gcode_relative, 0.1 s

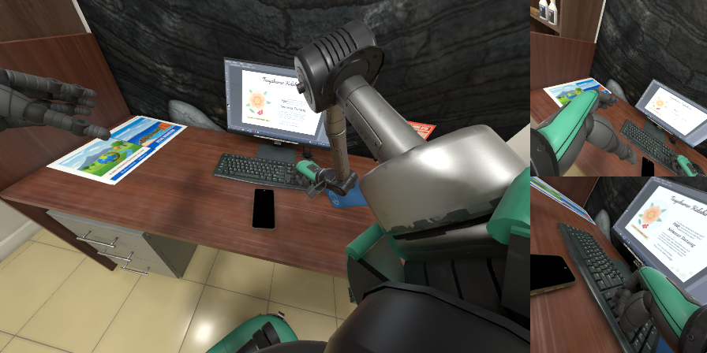R 457 -453 35, 39 -1 -92, 92 -3 39, 0, tips 21 44 80, 17 47 124, 6 44 74, -10 40 66, -22 39 59. L 481 13 389, 11 -86 -50, -99 -9 -7, 96, tips 15 12 123, 21 -106 124, 4 -106 125, -13 -107 122, -28 -104 102. Camera 137 -49 525, 56 -45 -70, -56 -83 8

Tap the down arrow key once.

T1 G91 G1 X19.5 Y4.7 Z4.5
